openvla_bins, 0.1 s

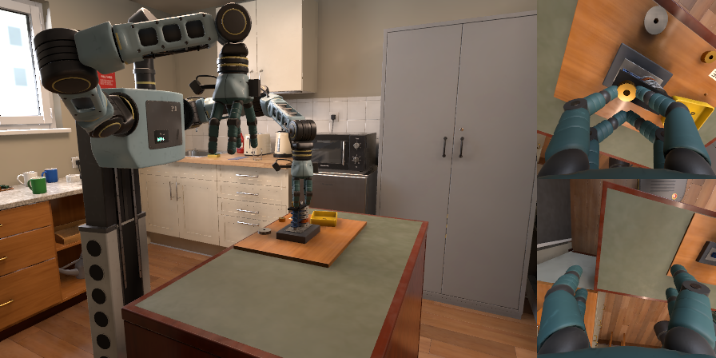R -66 -69 700, 1 98 18, 27 -17 95, 112, tips 19 -66 131, 19 66 131, -19 66 131, -19 -66 131. L 103 72 1097, 1 99 17, 0 -17 99, 16, tips 19 16 130, 19 -16 131, -19 -5 127, -19 5 127. Base. Camera 1253, -1 -98 -18

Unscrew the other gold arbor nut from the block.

128 128 128 128 128 128 255 128 128 128 128 128 128 128 128 128 128 128 128 128 128 128 128 129 128 3 128 133 131 128 122 133 128 124 131 128 132 131 128 128 128
